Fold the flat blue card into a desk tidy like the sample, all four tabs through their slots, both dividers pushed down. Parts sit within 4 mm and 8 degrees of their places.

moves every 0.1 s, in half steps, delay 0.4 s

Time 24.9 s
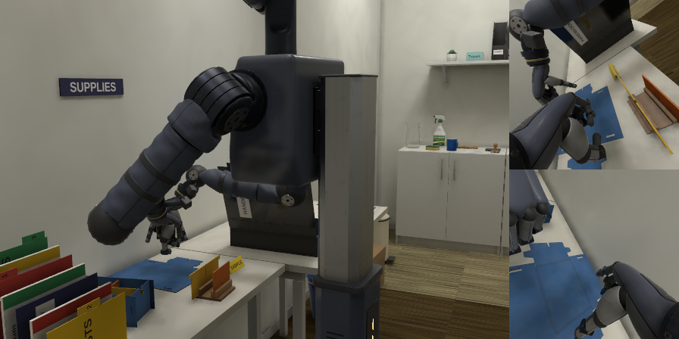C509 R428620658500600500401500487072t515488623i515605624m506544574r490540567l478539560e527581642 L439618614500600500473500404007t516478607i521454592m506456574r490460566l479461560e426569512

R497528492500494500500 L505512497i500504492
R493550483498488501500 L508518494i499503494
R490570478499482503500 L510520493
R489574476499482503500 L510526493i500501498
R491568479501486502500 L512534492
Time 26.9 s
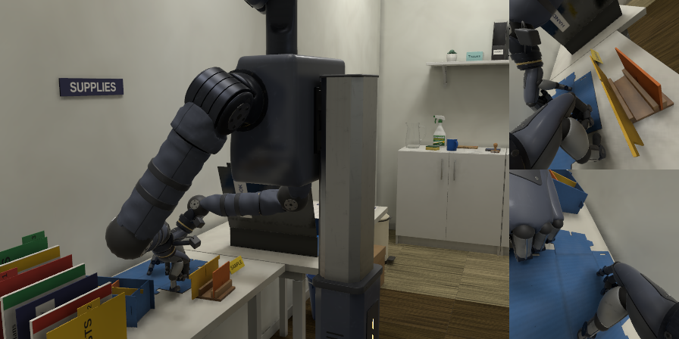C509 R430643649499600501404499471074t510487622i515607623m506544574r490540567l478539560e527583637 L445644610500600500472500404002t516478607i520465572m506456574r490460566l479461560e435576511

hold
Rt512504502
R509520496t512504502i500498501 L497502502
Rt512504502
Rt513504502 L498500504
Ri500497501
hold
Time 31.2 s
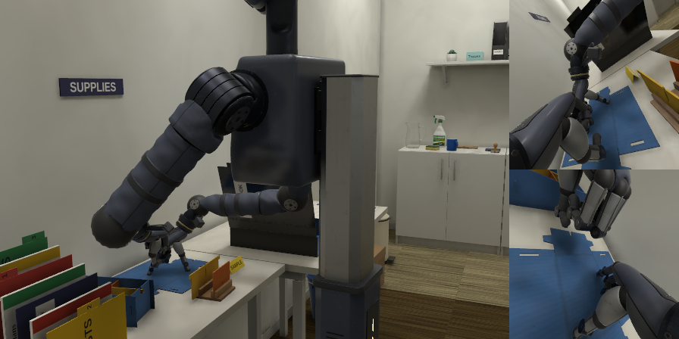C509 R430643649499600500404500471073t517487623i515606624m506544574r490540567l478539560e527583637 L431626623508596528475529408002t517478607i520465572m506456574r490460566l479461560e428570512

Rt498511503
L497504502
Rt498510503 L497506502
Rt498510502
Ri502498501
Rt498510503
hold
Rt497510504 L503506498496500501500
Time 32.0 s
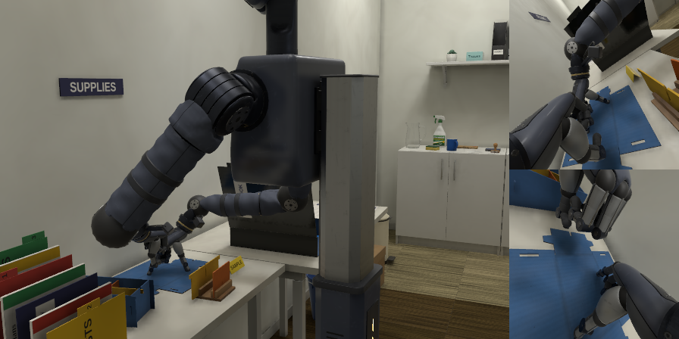C509 R430643648499600500404499471073t516487623i515606624m506544574r490540567l478539560e527583637 L430627623508596528474529408002t517478607i520465572m506456574r490460566l479461560e428570512

L513514491491500501500
L526522481484500506500
L537532473477500506500
L540534471476500507500
L542534472476500507500
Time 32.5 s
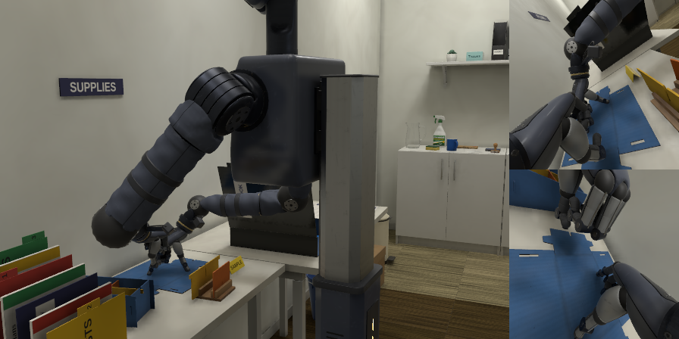C509 R430643648499600500404499472073t516487623i515606624m506544574r490540567l478539560e527583637 L430627623508596528475529408002t517478607i520465572m506456574r490460566l479461560e428570512

Rt497511503 L535534477477502506500
L527534482483502504500
L515538490489500502500
L503544498
Rt497512503 L498544501
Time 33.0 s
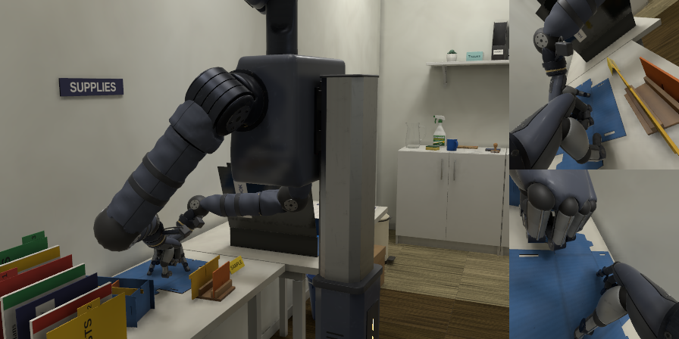C509 R430643648499600500404499472073t516487623i515606624m506544574r490540567l478539560e527583637 L440635615502600509473509404002t517478607i520465572m506456574r490460566l479461560e430572511

L498536501
L499522506
R504520495 L501510512
L503504515
R501522494 L503504512
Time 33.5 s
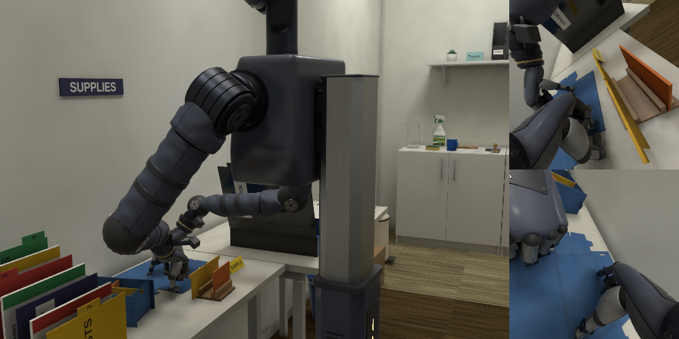C509 R430643648499600500404499472073t515487623i515606624m506544574r490540567l478539560e527583637 L444645612500600500473500404002t517478607i520465572m506456574r490460566l479461560e433575513

R501520494 L501502509506500498500
R501520494i502499501 L500498507514500496500
Rt500513503 L499494503522500493500
Rt501513503i503499501 L499490503526500492500
L499486503526500492500
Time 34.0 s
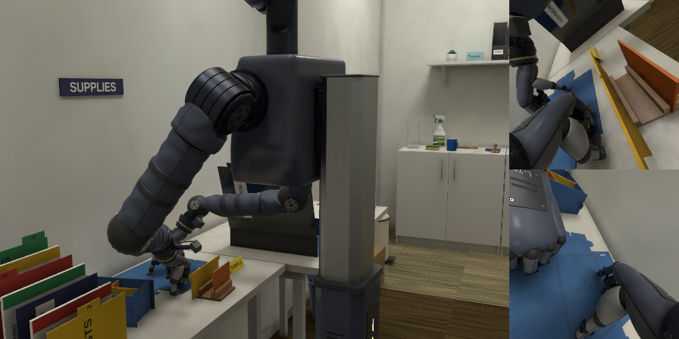C509 R430643648499600500404499472073t514487623i515606624m506544574r490540567l478539560e527583636 L445648613500600500473500404003t516479607i520465572m506456574r490460566l479461560e434575516

Rt502514504 L498484504522500493500
L496482505518500495500
Rt503514504 L496480505514500496500
L493476507508500497500
Rt504514504 L491472508
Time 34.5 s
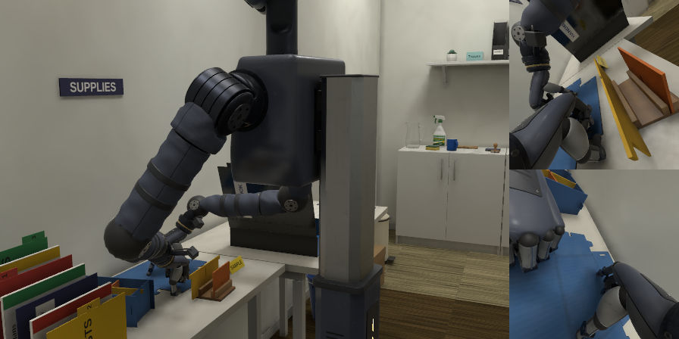C509 R429643648499600500404499472073t512486622i515605624m506544574r490540567l478539560e527583636 L445646614504599516473516405004t516479607i520465572m506456574r490460566l479461560e434576509

Ri501498501 L488472508
L484472508
Rt504514504 L479472509
L476472511
Rt505514504 L476476514
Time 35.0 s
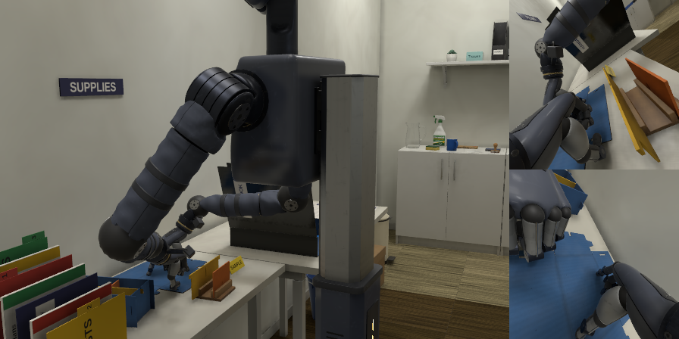C509 R430643648499600500404499472073t513487623i516606624m506544574r490540567l478539560e527583636 L445639615508596528474529408002t517478607i520465572m506456574r490460566l479461560e433575505

Ri501498501 L476480514e482484509
L476484514
L471486514
Rt505513503 L472488516
Ri500498500 L472492516
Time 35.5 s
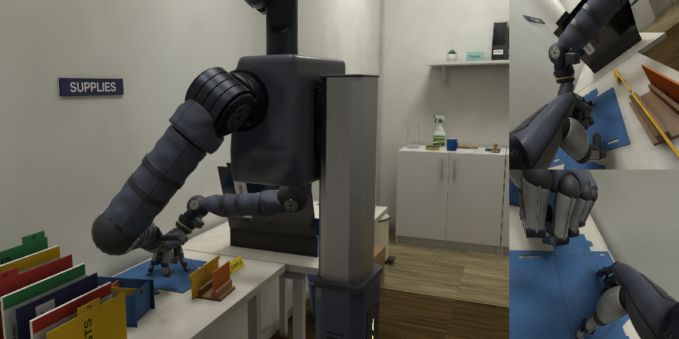C509 R430643648499600500404499471073t514487623i516606624m506544574r490540567l478539560e527583636 L440631618508596528474529408002t517478607i520465572m506456574r490460566l479461560e429572506

L474496512
Rt506514503 L479496512
Rt506514504 L484498508
Rt506515504
hold
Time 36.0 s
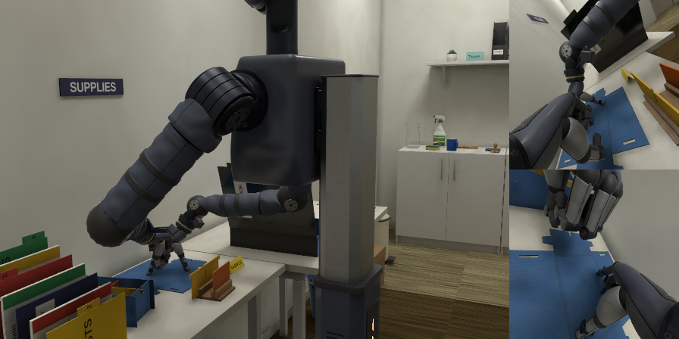C509 R430643648499600500404499471073t514487623i516606624m506544574r490540567l478539560e527583636 L434627621508596528474529408002t517478607i520465572m506456574r490460566l479461560e426569510

Rt506516504i500501500
hold
Ri501501500
Rt507516504
L503508498497500499500
L513516491491498501500
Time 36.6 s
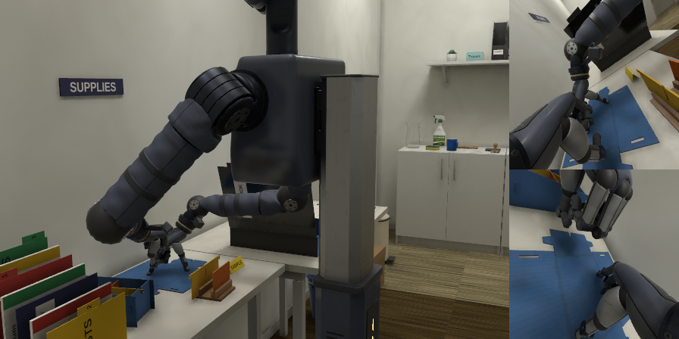C509 R429643648499600500404499471073t514486622i515604624m506544574r490540567l478539560e527583636 L430626623508596528474529408002t517478607i520465572m506456574r490460566l479461560e425568512

Rt507516504 L527524482483498504500
L538532477477500506500
L543536474476500507500
L544536473476498507500
Rt507515504 L535534477477498506500
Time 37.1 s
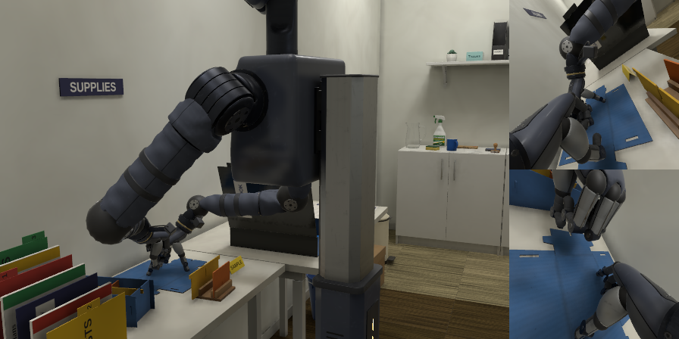C509 R430643648499600501404500471073t515487623i516606624m506544574r490540567l478539560e527583637 L432629621507597524474525407002t517478607i520465572m506456574r490460566l479461560e425568511

Rt507514504i500498501 L525534483483498504500
L515538490489500502500
Rt507513504 L505544497
L498542501500500500500
L498536501
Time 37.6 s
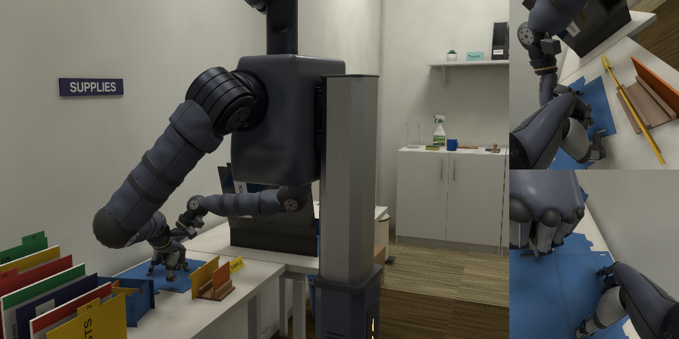C509 R430643648499600501404500471073t515488623i516606623m506544574r490540567l478539560e527583637 L442637613501600504474504403002t517478607i520465572m506456574r490460566l479461560e428571512

L501524504
L502510511
L503506512
L504506514
R503520493 L502504511506500498500
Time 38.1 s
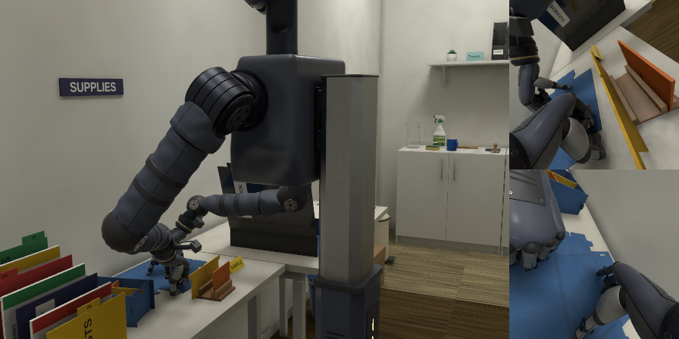C509 R429643648499600501404499470073t515487623i515606624m506544574r490540567l478539560e527583637 L445648612500600500475500403002t516478606i520465572m506456574r490460566l479461560e432574514

L501498509514500496500
L502494506522500493500
L502492506526500492500
L501488504526500492500
L501484504524500493500
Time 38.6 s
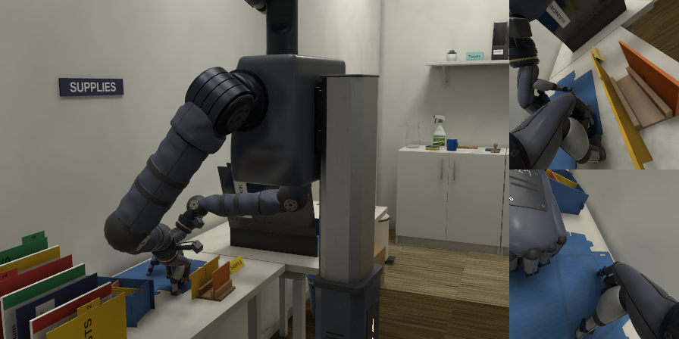C509 R430643648499600501404499470073t515487623i515606624m506544574r490540567l478539560e527583637 L445647614500600501475501403004t516480607i520465572m506456574r490460566l479461560e433574516

Ri501498501 L498482508518500495500
Rt508513504 L498478508514500496500
L495474511511500498500
L492470513
L488464515e486488500
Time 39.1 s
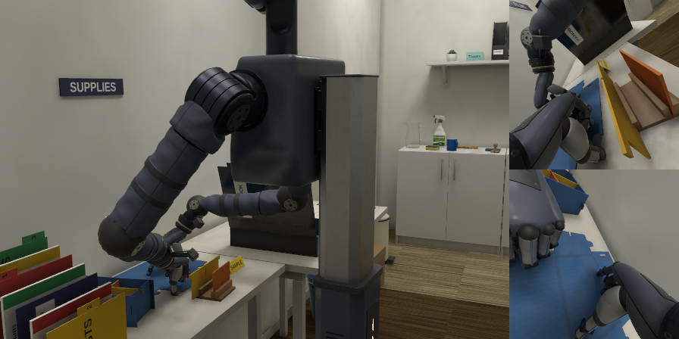C509 R429643648499600501404499470073t515487623i515606624m506544574r490540567l478539560e527583637 L446645614506598521475522406004t516480608i520465572m506456574r490460566l479461560e432574508

L486466512e484486501
L481472508
Rt508512503 L476472511
L476476511
L476478514
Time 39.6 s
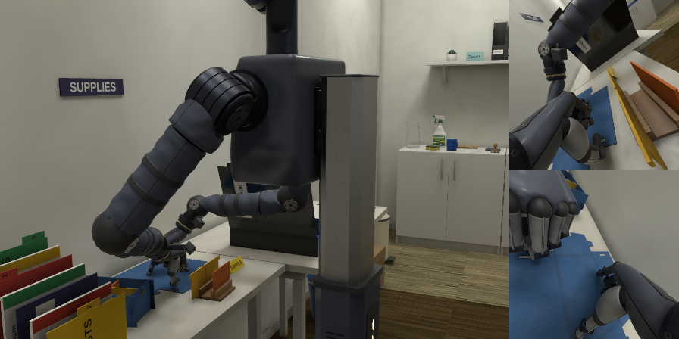C509 R429643648499600500404499470073t515487623i516605624m506544574r490540567l478539560e527583637 L444637616507596528475529408003t517478607i520465572m506456574r490460566l479461560e429572506

L474482515
Ri500499500 L471484514
Rt508513504 L471488514
L471492514
Rt508514504 L474494512
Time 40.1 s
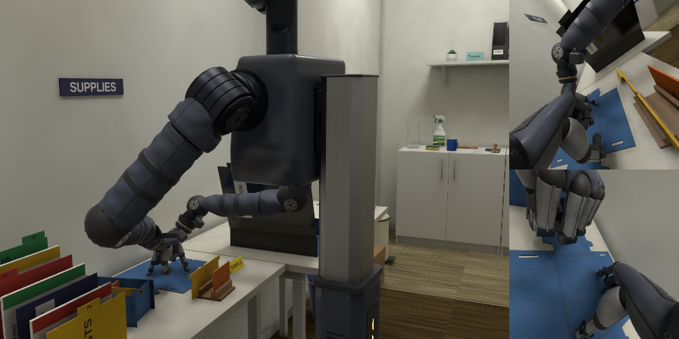C509 R429643648499600501405499470073t515487623i516605624m506544574r490540567l478539560e527583637 L438630619507596528475529408002t517478607i520465572m506456574r490460566l479461560e426569508

L478498510
Ri500501500 L486500507
Rt508514504 L493500504
Rt508515504
hold
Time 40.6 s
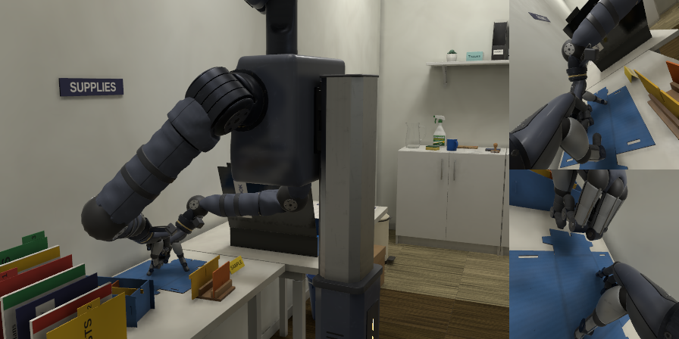C509 R429643648499600500405499470072t515487623i515604624m506544574r490540567l478539560e527583637 L431627622507596528475529408002t517478607i520465572m506456574r490460566l479461560e423566511

hold
L508512494493500500500
L520520487487500502500
L533528478482500505500
Rt507514503 L542534472476500507500
L543536471474498505500
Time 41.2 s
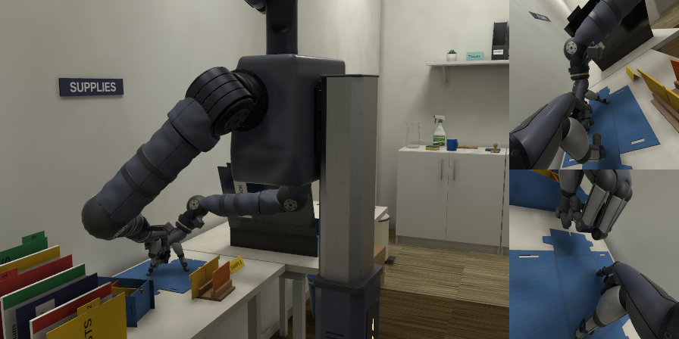C509 R430643648499600501405499470073t515487623i515606624m506544574r490540567l478539560e527583637 L430627623507596528475529408002t517478607i520465572m506456574r490460566l479461560e423566512

Ri499499500 L538534474476498507500
L529534478482500505500
L520534487488500503500
L508540494
L502546499497500499500
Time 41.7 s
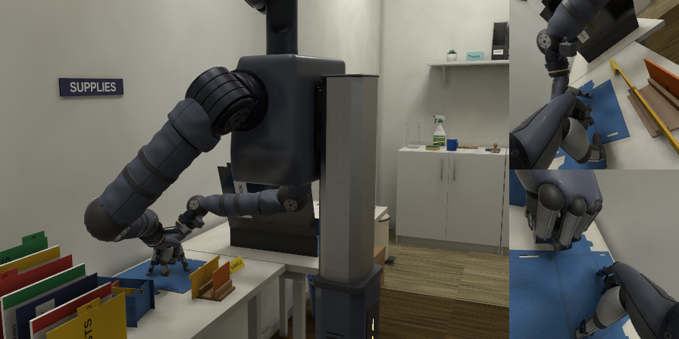C509 R430643648499600501405499470073t515487623i515606624m506544574r490540567l478539560e527583637 L440634616503599511475511404002t517478607i520465572m506456574r490460566l479461560e425567512

L497540499
Rt508515504i501501500 L499528503
L501516509
L503506512
Rt508515504 L504506514
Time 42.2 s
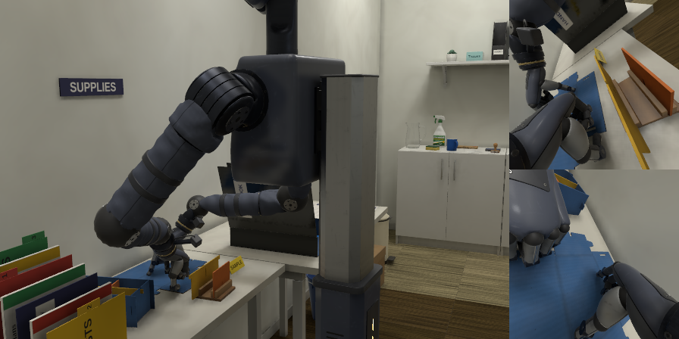C509 R429643648499600500405499470073t515487622i515605624m506544574r490540567l478539560e527583637 L445643612500600500475500403002t517478607i520465572m506456574r490460566l479461560e429571514

L506504516
Rt507513503 L504500514509500496500
Rt508513503 L503496512520500494500
L503494508526500492500
Rt509512503i501499500 L503490508529500493500
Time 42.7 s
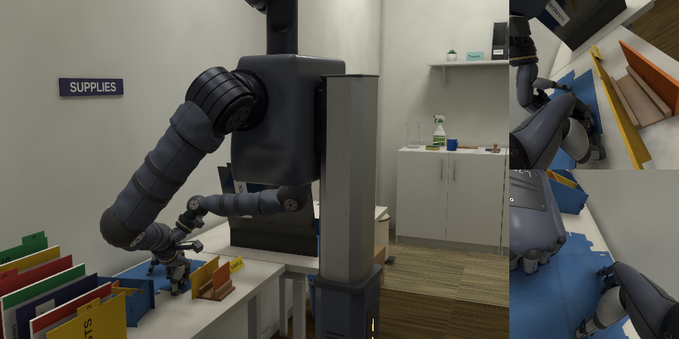C509 R430643648499600501405500470073t515488623i515606623m506544574r490540567l478539560e527583637 L445648613500600500475500403003t516479606i520465572m506456574r490460566l479461560e430572517

Rt509511503 L500486507524500493500
Rt509511503i500498500 L500484507520500494500
Rt509511503i500498501 L499480510517500496500e486488490
L497476509512500497500
Rt510510503 L494470513508500497500
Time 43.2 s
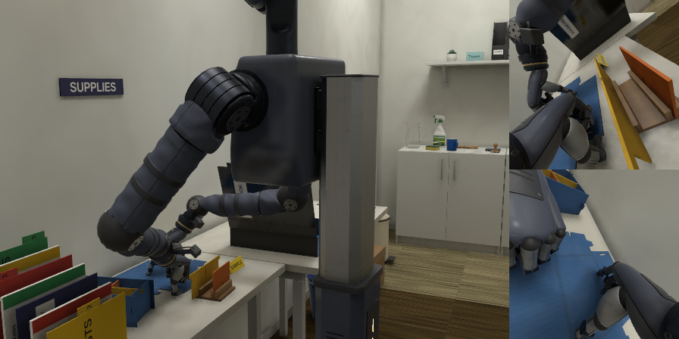C509 R429643648499600501405500470073t514487623i515606623m506544574r490540567l478539560e527583637 L446646614504599516475516404005t516481608i520465572m506456574r490460566l479461560e430573512

L491466516
L487464516
L482468512
L479472512
Ri499498501 L478474510
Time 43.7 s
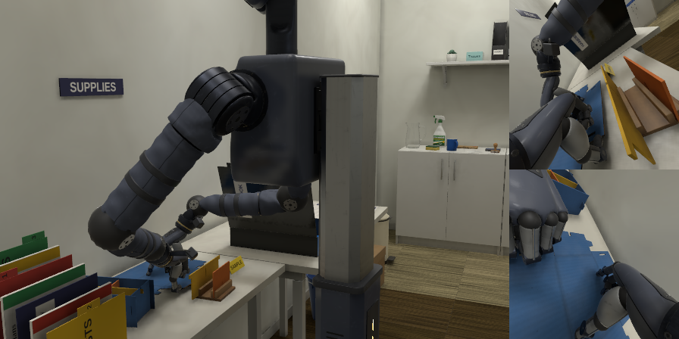C509 R429643648499600501405499470073t514487622i515606624m506544574r490540567l478539560e527583637 L445641615507596527476528407005t517481609i520465572m506456574r490460566l479461560e427570508

L476476511
L473480513
Rt508510503 L474484515
L474488515
L472490516
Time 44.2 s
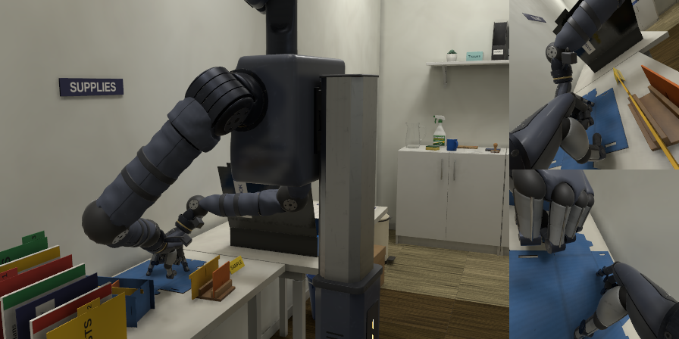C509 R429643648499600500405499470073t516487623i516606624m506544574r490540567l478539560e527583637 L441632618507596528476529407002t517478607i520465572m506456574r490460566l479461560e424567509

Rt507510502 L471492514
L476496511
L482498509
Rt507510503 L489500505
Rt507509503i499500500
